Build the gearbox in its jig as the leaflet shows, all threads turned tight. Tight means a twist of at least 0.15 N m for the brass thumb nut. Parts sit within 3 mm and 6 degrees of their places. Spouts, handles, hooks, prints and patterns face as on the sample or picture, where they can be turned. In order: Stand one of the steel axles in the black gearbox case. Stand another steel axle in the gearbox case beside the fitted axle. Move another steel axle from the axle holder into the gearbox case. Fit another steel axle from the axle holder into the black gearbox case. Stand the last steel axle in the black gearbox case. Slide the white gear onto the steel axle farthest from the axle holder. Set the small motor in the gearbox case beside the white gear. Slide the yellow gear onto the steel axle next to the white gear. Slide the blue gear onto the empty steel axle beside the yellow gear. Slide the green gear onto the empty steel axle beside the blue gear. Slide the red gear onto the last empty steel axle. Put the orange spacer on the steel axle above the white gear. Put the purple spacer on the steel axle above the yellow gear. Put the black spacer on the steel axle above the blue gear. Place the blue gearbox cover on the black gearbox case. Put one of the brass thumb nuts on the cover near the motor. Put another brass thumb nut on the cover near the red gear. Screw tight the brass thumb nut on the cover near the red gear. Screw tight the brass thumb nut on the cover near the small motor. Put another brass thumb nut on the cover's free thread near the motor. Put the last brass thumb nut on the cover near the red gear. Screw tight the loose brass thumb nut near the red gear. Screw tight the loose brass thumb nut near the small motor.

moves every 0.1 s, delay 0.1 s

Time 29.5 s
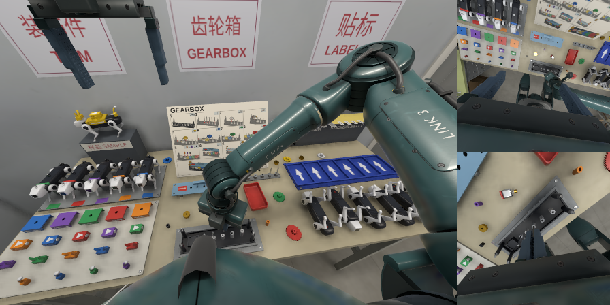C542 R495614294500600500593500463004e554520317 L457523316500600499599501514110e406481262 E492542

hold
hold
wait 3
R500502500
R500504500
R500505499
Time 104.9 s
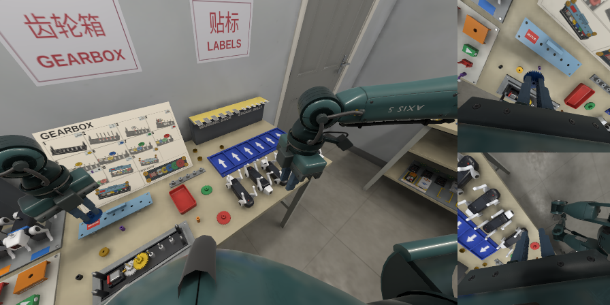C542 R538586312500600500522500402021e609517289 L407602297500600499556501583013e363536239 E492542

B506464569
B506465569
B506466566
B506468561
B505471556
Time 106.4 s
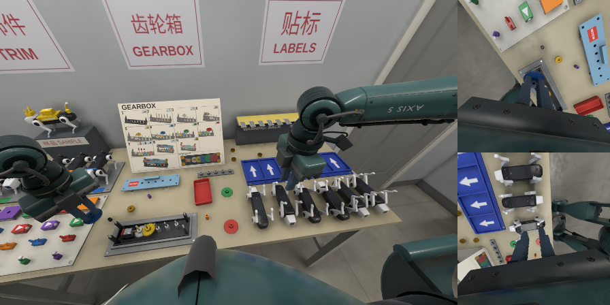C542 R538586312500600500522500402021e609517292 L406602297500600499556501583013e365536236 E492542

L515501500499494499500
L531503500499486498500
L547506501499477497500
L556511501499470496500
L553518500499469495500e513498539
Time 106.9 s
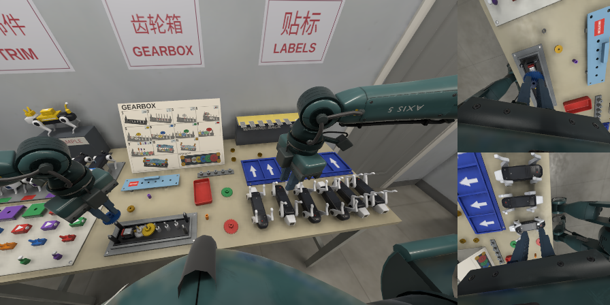C542 R538586312500600500522500402021e609517292 L425605297504600498528501596013e368535249 E492542

L542522501499472495500
L525522500500479496500
L511519500500487498500
L504511500500494499500
hold
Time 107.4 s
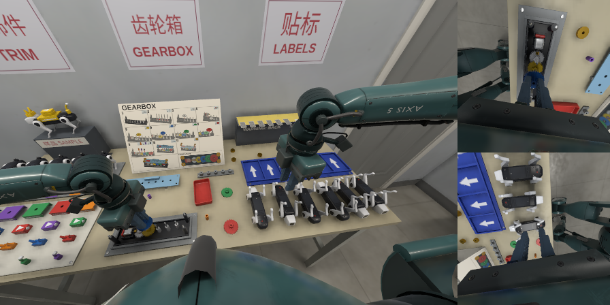C542 R538586312500600500522500402021e609517292 L438615297510600499495502600013e372538259 E492542

hold
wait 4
L501501500
L503501501
L505500501
L506500501
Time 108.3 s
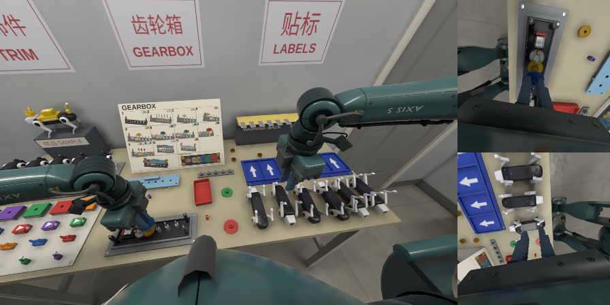C542 R538586312500600500522500402021e609517292 L439615298510600499495501600013e372538260 E492542

L506501501
L506501501501500499500
L506501501
L505502500
L503504501
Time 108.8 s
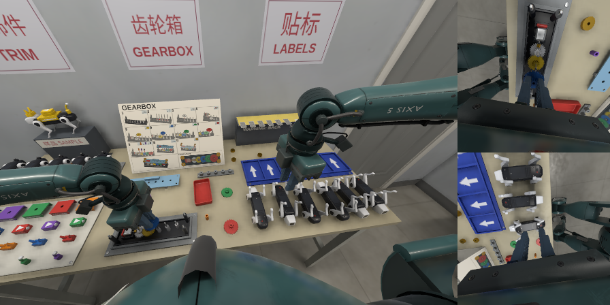C542 R538586312500600500522500402021e609517292 L442616298510599500495501600013e373538262 E492542

L502505501
L501506500
L501506500
L500506500
L500506500
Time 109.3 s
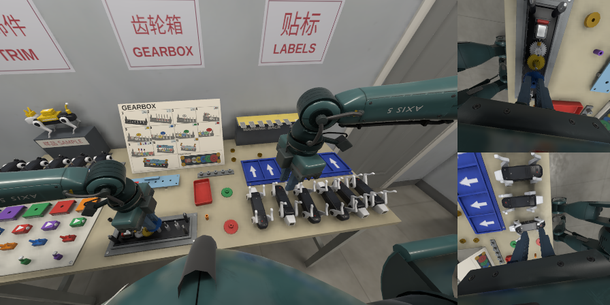C542 R538586312500600500522500402021e609517292 L443618298510599500495501600013e374539264 E492542

L500506500
L500506500
L500505500
L500505500
L500506500
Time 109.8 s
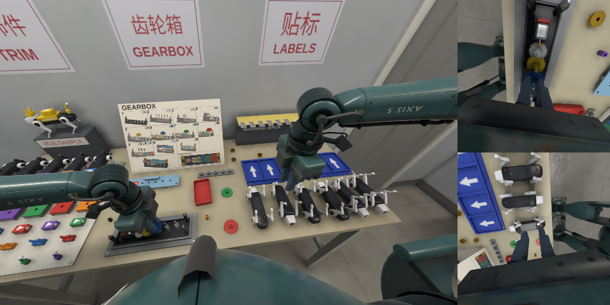C542 R538586312500600500522500402021e609517292 L443622298510599500495501600013e375541265 E492542

L500506500
L500505500
L500505500
L500505500
L500503500
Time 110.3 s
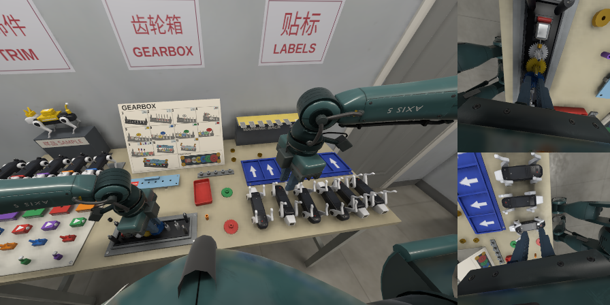C542 R538586312500600500522500402021e609517292 L443625298511599500495501600013e375543265 E492542

hold
hold
hold
L500501500500500500510
L500501500500500500508
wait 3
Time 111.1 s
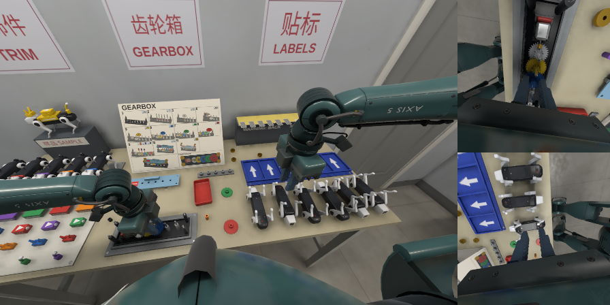C542 R538586312500600500522500402021e609517292 L443625298511599500495501600021e375543265 E492542

hold
L500488500
L500477500500500500506
L503476503e502487501
L509480507499499501500
L523484516499498502500
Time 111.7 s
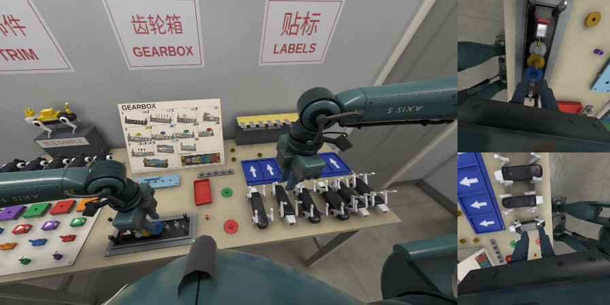C542 R538586312500600500522500402021e609517292 L443617299511599500495500600027e375539265 E492542

L536489525500498502500
L544496532500498503500
L548501534500498503500
L550504535500498502500e552501542
L549506535500498502500
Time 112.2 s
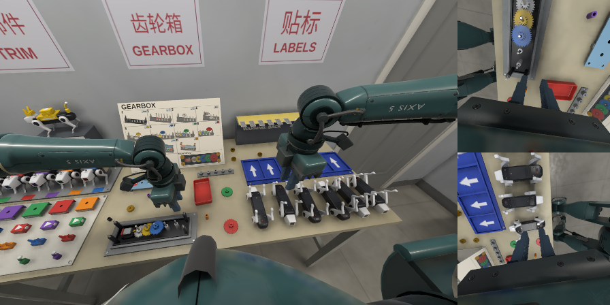C542 R538585312500600500522500402021e609517292 L462612312506600499491501600027e392536285 E492542

L548509535501498503500
L548512534501498503500
L543513531501498502500
L535516526
L522516518500499501500
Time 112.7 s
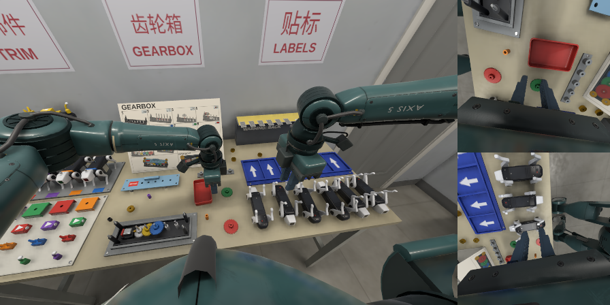C542 R538586312500600500522500402021e609517292 L490618332500600499487501599027e427543302 E492542

L511514510
L503509504
hold
L499500501501500500500
hold
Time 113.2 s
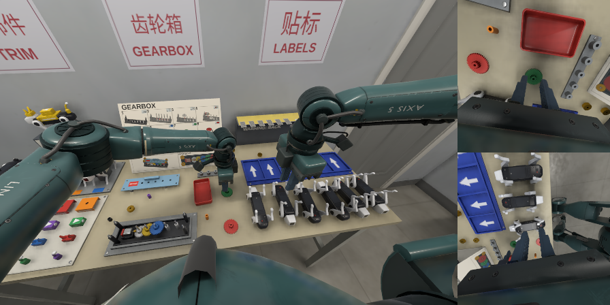C542 R538586312500600500522500402021e609517292 L495623336500600499486501599027e432546302 E492542

hold
hold
L504510501
L508520502
L507523501
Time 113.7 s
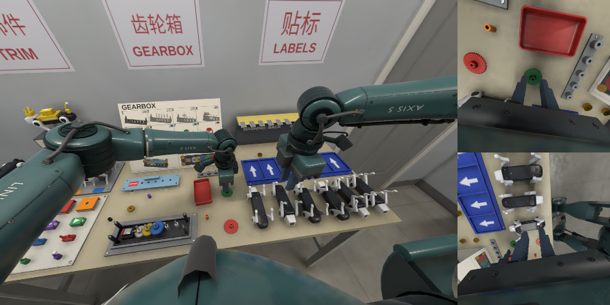C542 R538586312500600500522500402021e609517292 L497628336499600499486501599027e434548302 E492542

L504519501
L501512500
hold
hold
hold
L500499500500500500473
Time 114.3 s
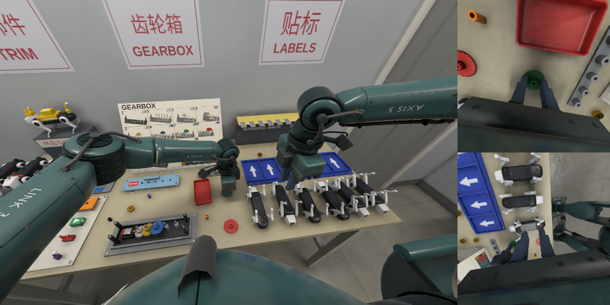C542 R538586312500600500522500402021e609517292 L498633336499600499486500599027e436552302 E492542

hold
L500500500
hold
hold
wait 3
L499486500
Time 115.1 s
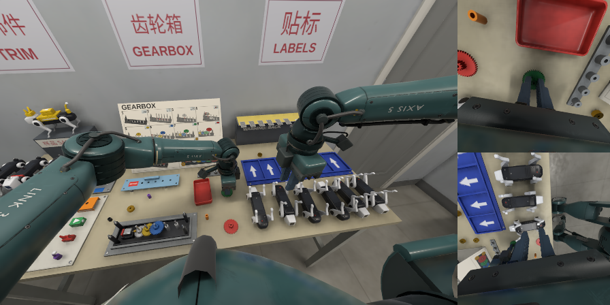C542 R538586312500600500522500402021e609517292 L498633336499600499486500599012e436551302 E492542

L497471498
L489463492500501500500
L479463485500502500500
L466469476499502500500
L455477468499502500500
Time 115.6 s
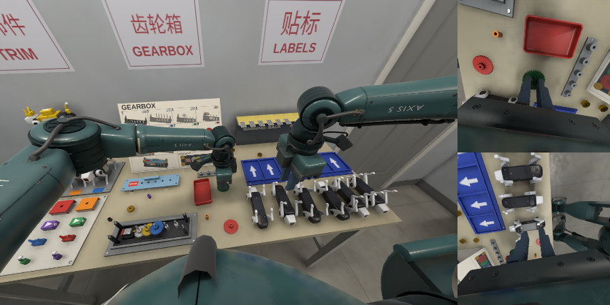C542 R538586312500600500522500402021e609517292 L493618333500600500488500599012e427542302 E492542

L448485463499502500500e444482479
L445491461499502500500e444486473
L445496461499503500500e445491467
L446500461
L449504463499502501500
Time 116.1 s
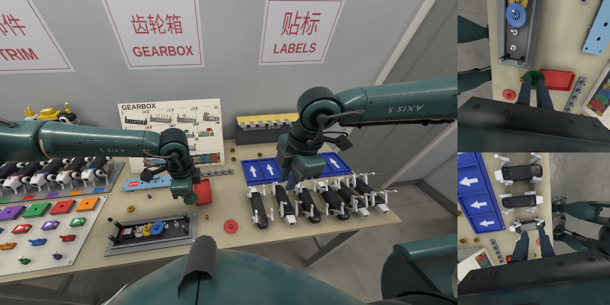C542 R538585312500600500522500402021e609517292 L463610312500600500493500600012e392533285 E492542

L455506468
L468510478499501501500
L482511487
L492508494500501500500
hold
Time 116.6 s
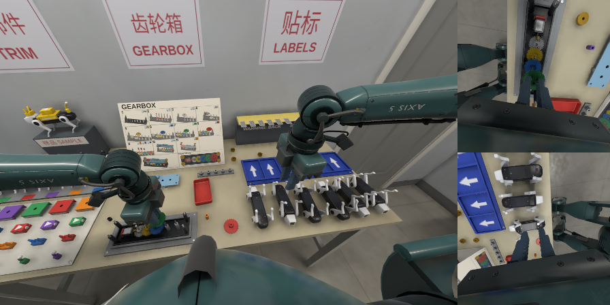C542 R538585312500600500522500402021e609517292 L446613299500600499495501600012e380535272 E492542

hold
hold
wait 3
L502500501
L504500501
L505500500
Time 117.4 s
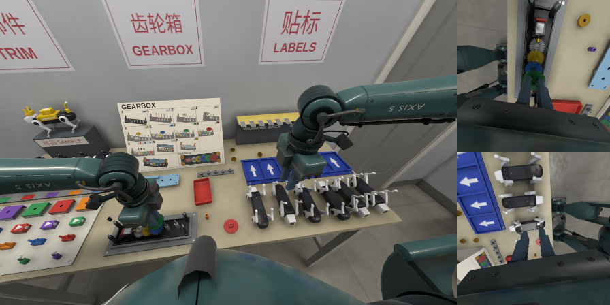C542 R538585312500600500522500402021e609517292 L445614299500600500495500600012e380536272 E492542

L506501500
L506501500
L505501501
L505501501
L505502500
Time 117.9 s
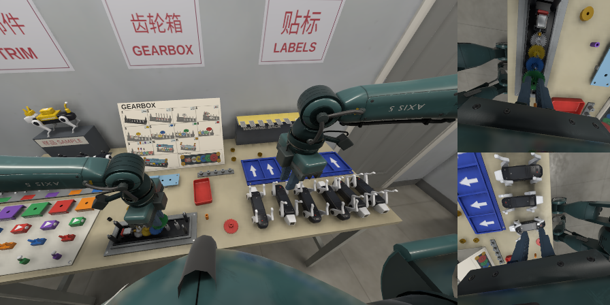C542 R538585312500600500522500402021e609517292 L448614299500600499495501600012e381536274 E492542

L504504500
L503505500
L502505500e502499503
L501505500
L500506500
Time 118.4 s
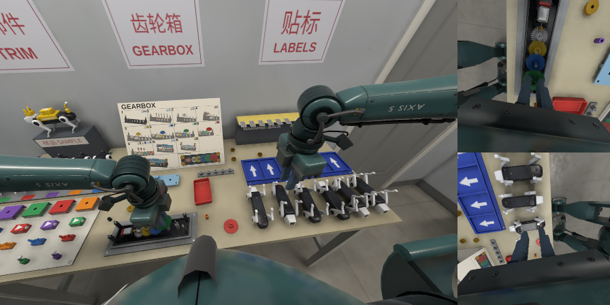C542 R538586312500600500522500402021e609517292 L450617299500600499495501600012e383537276 E492542

L500506500
L500505500
L500506500
L500506500
L499506500
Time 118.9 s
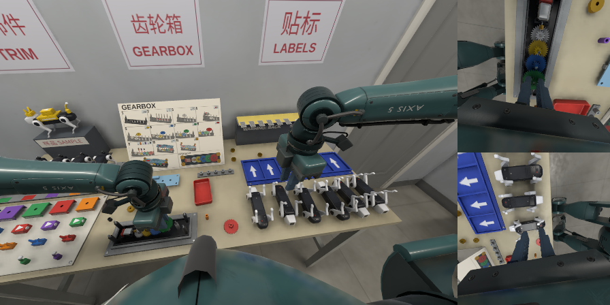C542 R538586312500600500522500402021e609517292 L450620299500600499495501600012e383538277 E492542

L499506500
L500505500
L500505500
hold
hold
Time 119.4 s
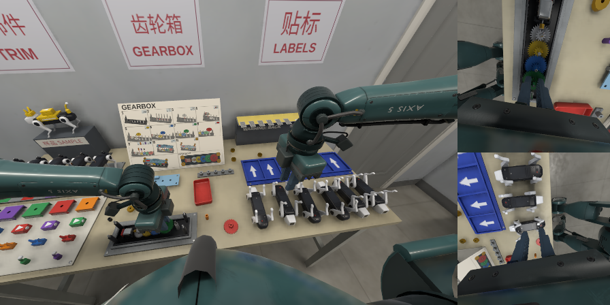C542 R538586312500600500522500402021e609517292 L450623299500600500495500600012e384540277 E492542

hold
L500501500500500500510
L500501500500500500509
hold
hold
hold
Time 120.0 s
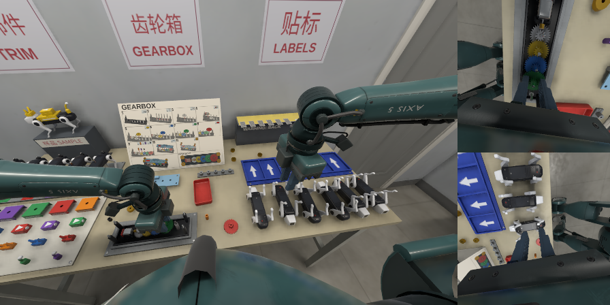C542 R538586312500600500522500402021e609517292 L450623299500600499495501600021e384540277 E492542

hold
R512496500 L500487500500500500505
R525493500 L502476500
R534494499 L511474501500501500500
R537499499 L523480502500503500500
R529504500 L542489504500505501500e534493532
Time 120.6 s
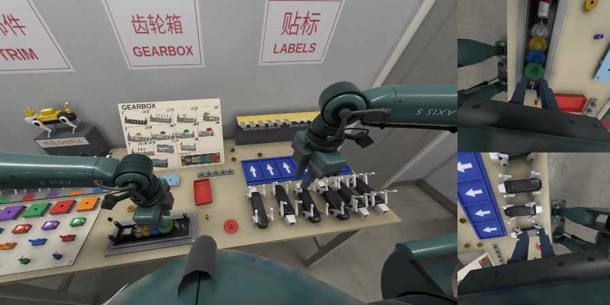C542 R551584312499600500522500402021e620523281 L455613300500600500497500600026e386536279 E492542

R517508500 L558498505500506501500e550498542
R507506501 L566505506500506500500e558505541
L566510505500506499500e561511534
L561515504500506499500e559514526
L552519504500505500500
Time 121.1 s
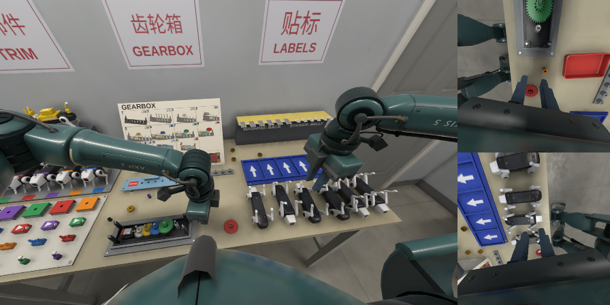C542 R556586312500600500522500402021e622526278 L485615302499600500508501600026e410537296 E492542

L535519503500504500500
L518517502
L506511501
hold
hold
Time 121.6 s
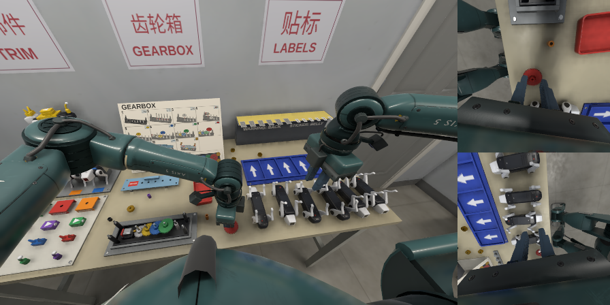C542 R556586312500600500522500402021e622526278 L498623303499600499512501599026e428544302 E492542

hold
hold
L505510500
L509520499
L508523498
L503519499
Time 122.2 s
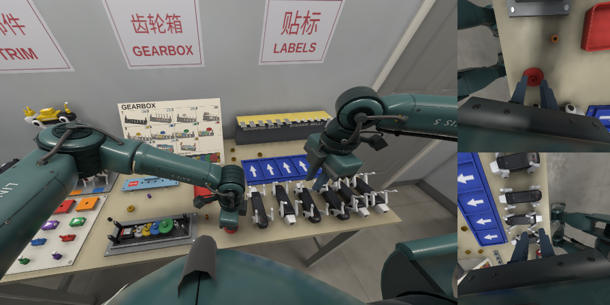C542 R555586312500600500522500402021e622526278 L501630303499600499512501599026e431548302 E492542

L501511500
L500504500
hold
L500500500500500499474
hold
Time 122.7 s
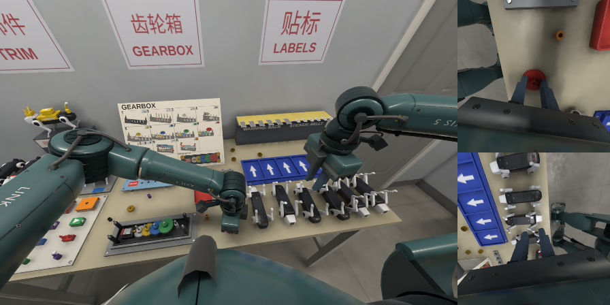C542 R555586312500600500522500402021e622526278 L501633303500600499512501599023e431550302 E492542

hold
hold
hold
hold
L499485500
L496469500500499500500
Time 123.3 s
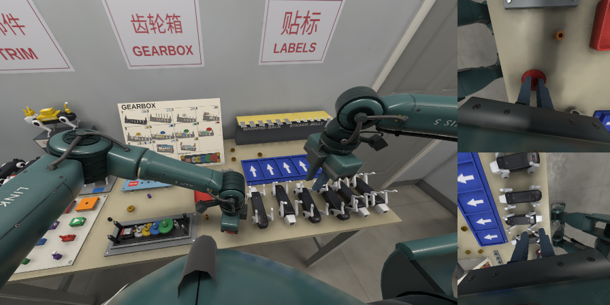C542 R555586312500600500522500402021e622526278 L501632302500600499512501599013e431550302 E492542

L488462499500497501500
L477462499500496500500
L460467498500495500500
L446476497500494500500
L437486497499494500500e440485473
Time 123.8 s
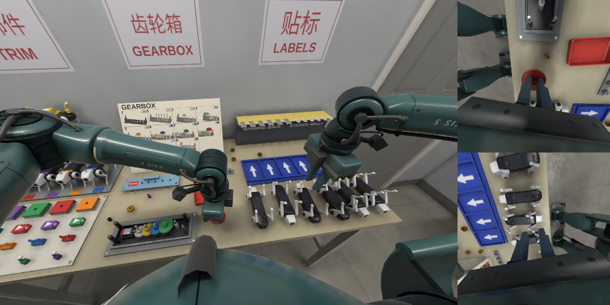C542 R555586312500600500522500402021e622526278 L484612302501600500504500600013e412537297 E492542

L434494497499495500500
L438501497499495501500
L446506497500496501500
L462510498500497501500
L478511499
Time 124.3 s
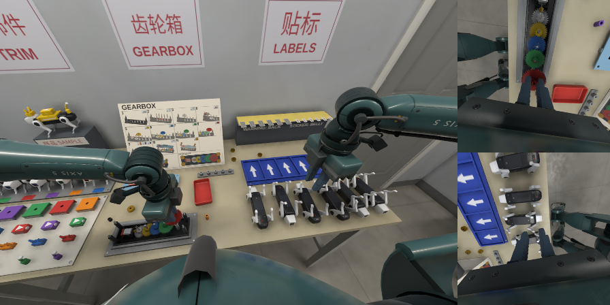C542 R555586312500600500522500402021e622526278 L456612301501600500496500600013e388535282 E492542

L491508500
hold
hold
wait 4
L501500500
L503500500
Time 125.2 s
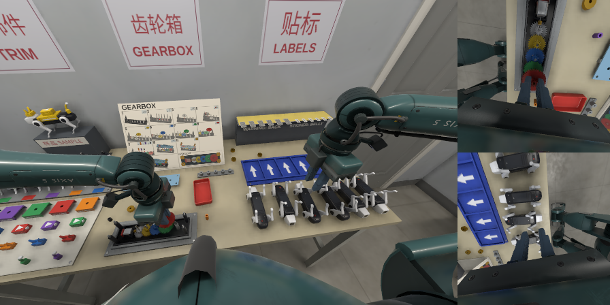C542 R555586312500600500522500402021e622526278 L452615300500600499496501600013e384537278 E492542

L505500501
L506500501
L506500500
L506500500
L506501500
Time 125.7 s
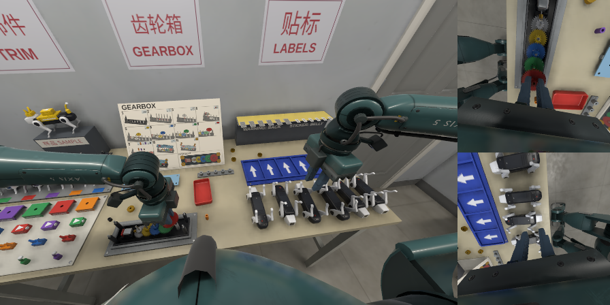C542 R555586312500600500522500402021e622526278 L455615301500600499496501600013e387537280 E492542

L505502500
L505503500
L504503500
L503504500
L501505500e502498502
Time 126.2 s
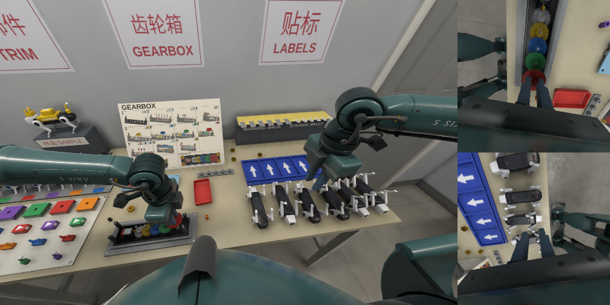C542 R555586312500600500522500402021e622526278 L458616301500600499496501600013e388538282 E492542

L500506500e500498501
L500506500e501503501
L500506500
L500506500
L500505500
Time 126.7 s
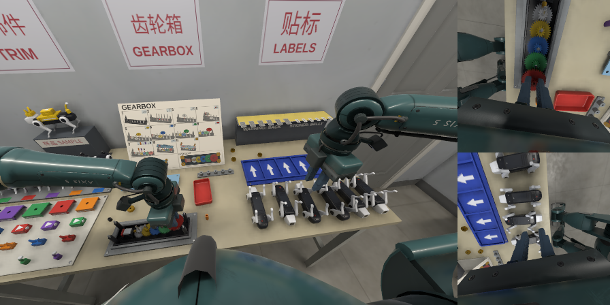C542 R555586312500600500522500402021e622526278 L458620300500600499496501600013e389539283 E492542

L500505500
L500506500
L500505500
hold
hold
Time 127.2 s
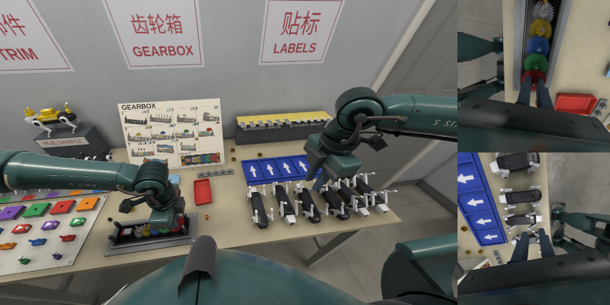C542 R555586312500600500522500402021e622526278 L458622300500600499496501600013e390540283 E492542

hold
L500501500500500500510
L500501500500500500508
L500500500
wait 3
L500486501
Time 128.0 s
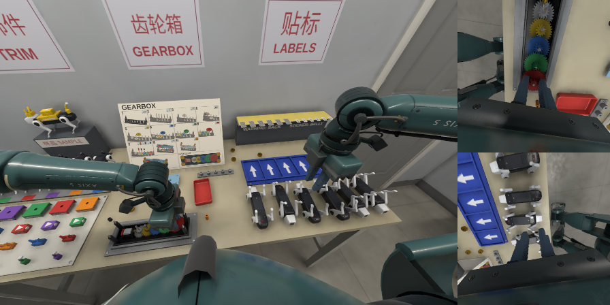C542 R555586312500600500522500402021e622526278 L458622300500600499496501600021e390540283 E492542

L502473501500501500500
L509470504500503500500
L518476509500504500500
L532486516500506500500
L541498520500508500500e540498528
